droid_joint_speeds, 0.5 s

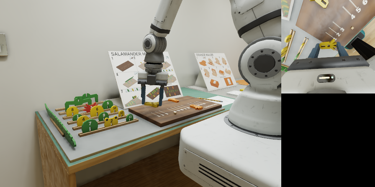R joints -7 20 135 0 25 57, 425 43 85, 1 0 -100, -78 -63 -1, 57. Torso joints 546. Base. Camera -97 521 293, 76 -61 -24, -62 -78 2

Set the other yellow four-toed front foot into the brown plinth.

[0.25, -0.07, 0.14, 0.00, -0.06, 0.45, 0.57, 0.000, 0.000, 0.000, 0.000]
